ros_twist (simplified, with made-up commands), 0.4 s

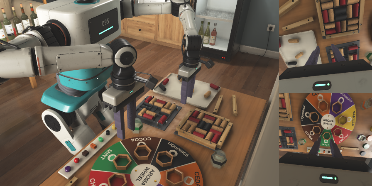R 400 -300 167, 0 0 -100, -17 -99 0, 40. L 481 102 66, 0 0 -100, -15 -99 0, 52. Base. Camera 688 -773 668, -38 75 -55, 89 45 -1

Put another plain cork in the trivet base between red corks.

right_twist: {linear: {x: 0.000, y: 0.000, z: 0.000}, angular: {x: 0.00, y: 0.00, z: 0.00}}
right_gripper: {position: 0.040}
left_twist: {linear: {x: 0.104, y: 0.234, z: -0.006}, angular: {x: 0.00, y: 0.01, z: -0.12}}
left_gripper: {position: 0.052}
cmd_vel: {linear: {x: 0.000, y: 0.000}, angular: {z: 0.000}}
